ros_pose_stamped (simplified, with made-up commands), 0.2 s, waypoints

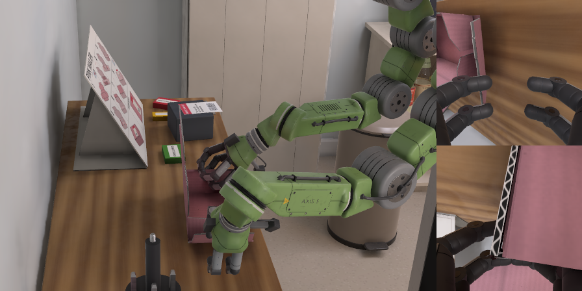R 541 -109 50, 80 -7 -60, -4 98 -17, 6, tips 19 -12 133, 18 9 127, -18 7 127, -18 -3 128. L 547 234 77, 9 -55 -83, 4 83 -55, 36, tips 18 26 130, 18 -26 130, -18 -26 130, -18 26 130. Base. Camera 726 1344 866, -14 -88 -45, -99 14 3
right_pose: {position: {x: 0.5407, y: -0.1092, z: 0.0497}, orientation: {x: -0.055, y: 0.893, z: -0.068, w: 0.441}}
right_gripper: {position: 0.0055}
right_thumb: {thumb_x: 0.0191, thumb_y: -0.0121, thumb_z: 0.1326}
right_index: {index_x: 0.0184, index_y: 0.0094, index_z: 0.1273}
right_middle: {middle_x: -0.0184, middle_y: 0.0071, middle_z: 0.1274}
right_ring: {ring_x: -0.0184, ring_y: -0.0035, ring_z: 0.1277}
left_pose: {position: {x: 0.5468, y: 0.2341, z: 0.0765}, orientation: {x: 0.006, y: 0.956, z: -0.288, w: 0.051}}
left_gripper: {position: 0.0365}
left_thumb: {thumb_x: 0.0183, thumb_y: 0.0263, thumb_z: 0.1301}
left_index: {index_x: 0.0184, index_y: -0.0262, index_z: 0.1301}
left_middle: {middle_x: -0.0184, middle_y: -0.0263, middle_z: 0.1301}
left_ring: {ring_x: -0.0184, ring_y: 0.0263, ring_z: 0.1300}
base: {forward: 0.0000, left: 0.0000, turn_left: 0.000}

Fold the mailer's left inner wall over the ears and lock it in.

right_pose: {position: {x: 0.5408, y: -0.1094, z: 0.0446}, orientation: {x: -0.055, y: 0.895, z: -0.069, w: 0.437}}
right_gripper: {position: 0.0000}
right_thumb: {thumb_x: 0.0186, thumb_y: 0.0075, thumb_z: 0.1177}
right_index: {index_x: 0.0164, index_y: -0.0077, index_z: 0.1143}
right_middle: {middle_x: -0.0184, middle_y: -0.0123, middle_z: 0.1157}
right_ring: {ring_x: -0.0184, ring_y: 0.0125, ring_z: 0.1157}
left_pose: {position: {x: 0.5572, y: 0.2318, z: 0.0531}, orientation: {x: 0.004, y: 0.937, z: -0.348, w: 0.042}}
left_gripper: {position: 0.0346}
left_thumb: {thumb_x: 0.0183, thumb_y: 0.0263, thumb_z: 0.1311}
left_index: {index_x: 0.0184, index_y: -0.0262, index_z: 0.1311}
left_middle: {middle_x: -0.0184, middle_y: -0.0263, middle_z: 0.1311}
left_ring: {ring_x: -0.0184, ring_y: 0.0263, ring_z: 0.1310}
base: {forward: 0.0000, left: 0.0000, turn_left: -0.001}
